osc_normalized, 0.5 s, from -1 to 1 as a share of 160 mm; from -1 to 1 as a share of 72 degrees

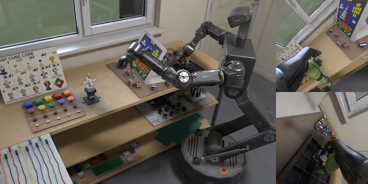R 357 -335 54, -24 -24 -94, 71 -70 0, 18, tips 17 24 106, 18 70 107, 6 45 63, -10 43 55, -22 41 51. L 652 254 271, 0 -1 -100, -67 74 -1, 96, tips 15 12 123, 21 -106 124, 4 -106 125, -13 -107 122, -28 -104 102. Base. Camera 289 1567 1086, 18 -80 -58, -97 -24 3

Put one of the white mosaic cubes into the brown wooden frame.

[-0.001, 0.001, -0.092, 0.000, 0.000, 0.000, 0.94, 0.000, 0.000, 0.000, 0.000, 0.000, 0.000, 0.000, 0.000, 0.000, 0.000, 0.000, 0.000, 0.000, 0.000, 0.000, 0.000, 0.000, 0.000, 0.000, 0.000, 0.000, -1.00, 0.000, 0.000, 0.000, 0.000, 0.000, 0.000, 0.000, 0.000, 0.000, 0.000, 0.000, 0.000, 0.000, 0.000, 0.000, 0.000, 0.000, 0.000]
